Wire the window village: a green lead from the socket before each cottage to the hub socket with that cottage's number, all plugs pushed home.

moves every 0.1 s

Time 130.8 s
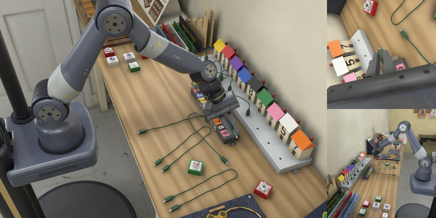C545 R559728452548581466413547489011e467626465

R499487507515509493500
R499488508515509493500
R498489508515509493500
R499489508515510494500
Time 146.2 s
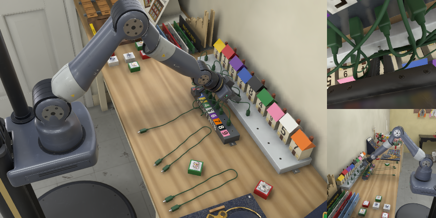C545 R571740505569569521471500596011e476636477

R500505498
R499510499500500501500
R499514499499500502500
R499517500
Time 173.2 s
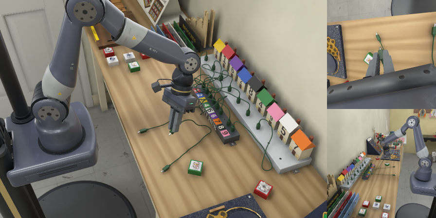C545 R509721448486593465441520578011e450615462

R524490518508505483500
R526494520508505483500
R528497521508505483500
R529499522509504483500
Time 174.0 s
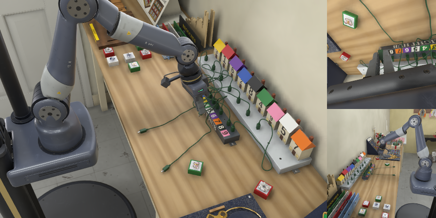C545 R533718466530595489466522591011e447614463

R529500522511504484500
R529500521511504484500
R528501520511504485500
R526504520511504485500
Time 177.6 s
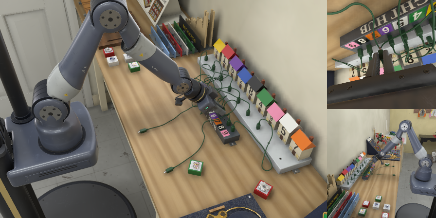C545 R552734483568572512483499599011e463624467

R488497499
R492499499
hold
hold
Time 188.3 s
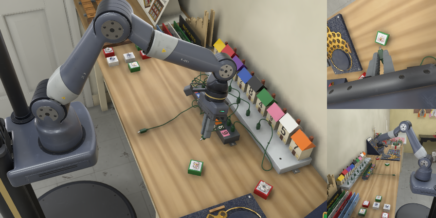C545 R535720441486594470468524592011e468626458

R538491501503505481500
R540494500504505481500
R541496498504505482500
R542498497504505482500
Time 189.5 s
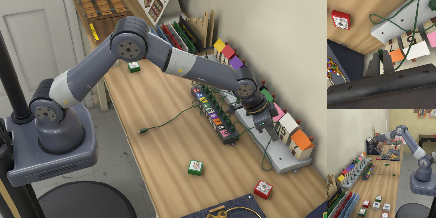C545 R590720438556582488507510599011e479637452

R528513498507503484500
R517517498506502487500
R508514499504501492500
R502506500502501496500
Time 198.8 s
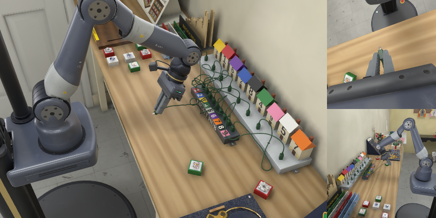C545 R496723471460588475465511593011e455619469

R544488491502503482500
R547494491502503481500
R549498490503503481500
R550500490503503482500
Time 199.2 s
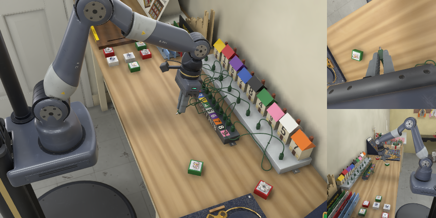C545 R517719467484597479473516595011e455618466

R551501490503503481500
R550500490503503481500
R550500490504504481500
R550500490505504481500
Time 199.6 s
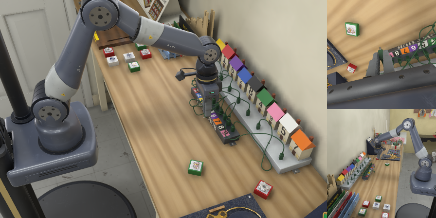C545 R539719463510598484483517597011e460621464

R551500491505503481500
R550501491505503482500
R550501491505503482500
R550500490505503482500
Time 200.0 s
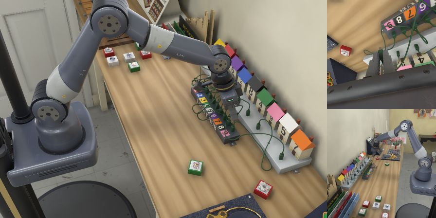C545 R562720459535593491492513599011e466625461

R550500491506503481500
R549502491506503481500
R546505492506503482500
R538510494506502484500
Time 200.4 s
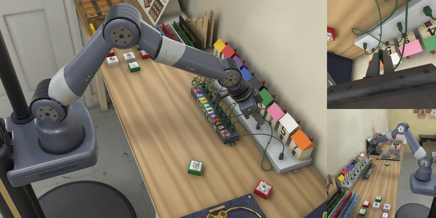C545 R583721456558581496500505600011e474632458

R525514496505501487500
R513513498503501491500
hold
R500501500
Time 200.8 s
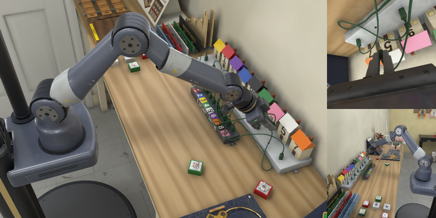C545 R591725454568573499502500600011e479637457

hold
hold
hold
R499504506500499500500
R499511512500498499500
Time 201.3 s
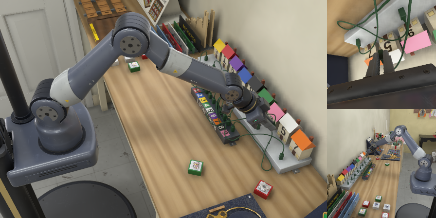C545 R591726455568573499501500600011e479637457

R499520509
R499527503
R499527500
R499522498
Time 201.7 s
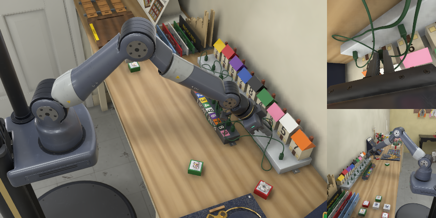C545 R591737458569573500500500600011e483642458

R499512493501501500500
R498504489501502500500
R499499492
R499500497
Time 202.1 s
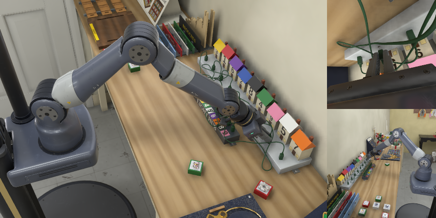C545 R590740455569573499502499600011e485643457

R499506499499500501500
R499511499
R499516500500500502500
R498519500501500504500
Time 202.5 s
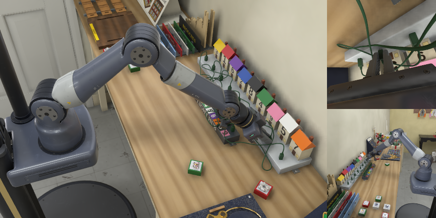C545 R591743454569573499502500600011e486645457

R498515500
hold
hold
R498507500500500502500
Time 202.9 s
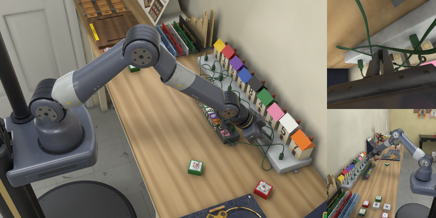C545 R591743454569572499502500600011e486646457

R499501501500500501510
R499499501500500501508
R500498500
hold
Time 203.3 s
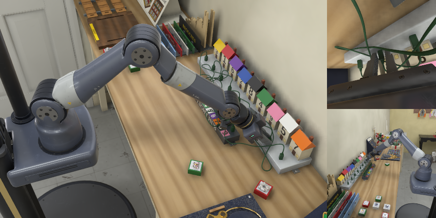C545 R591743455569573499501500600018e486645457

R498497500
R492485500
R485471500500500501500
R482458500500498503500
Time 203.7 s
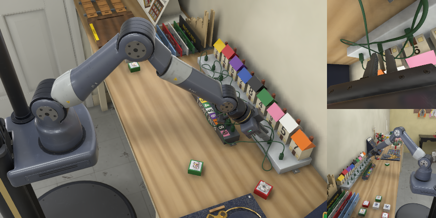C545 R587735455568573499501500600019e482640457

R481451500500497505500
R474451500499496506500
R465457501499495507511
R456466502499495507500
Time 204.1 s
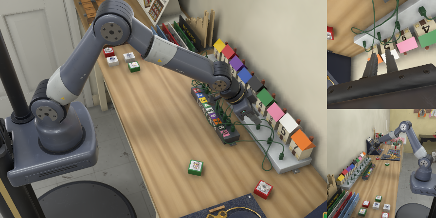C545 R575715455561579502494501600025e468627456

R450474502500496507500
R447479502500496507500
R446480502500495507500
R446481502500495506500
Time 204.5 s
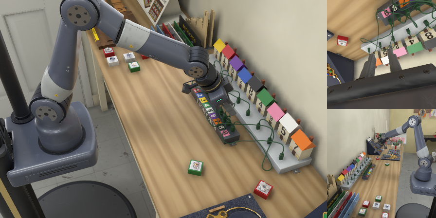C545 R552705456553585506488500599030e450615456

R448482502500495506500
R455485502500496506500
R466489501500497505500
R482494500
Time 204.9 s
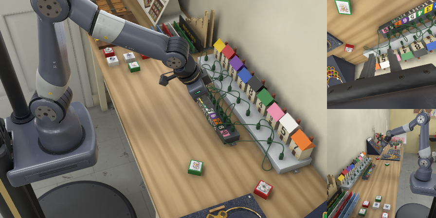C545 R535700456547588509482499598030e433610456

R494498500
hold
hold
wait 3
R501500500
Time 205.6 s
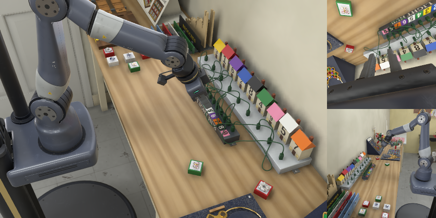C545 R534700456546588509482499598030e432609456

hold
hold
hold
hold
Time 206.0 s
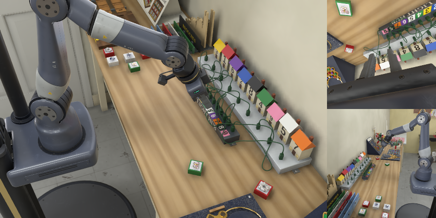C545 R535700457546588509482499598030e433609456

hold
hold
hold
hold
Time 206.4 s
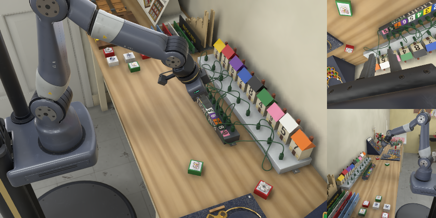C545 R535700457546588509482499598030e433609456

done
